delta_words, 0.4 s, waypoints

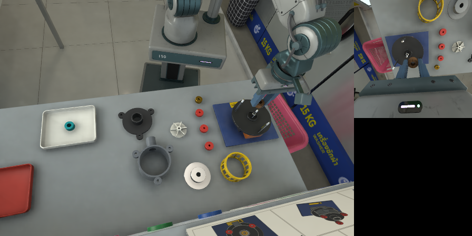R 297 479 318, 1 100 -1, -98 1 -18, 27. Camera 1463, 10 88 46, 99 -11 0

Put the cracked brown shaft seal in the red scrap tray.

R left 140 down 11 near 42 tipnear 5 cw 9 close 27
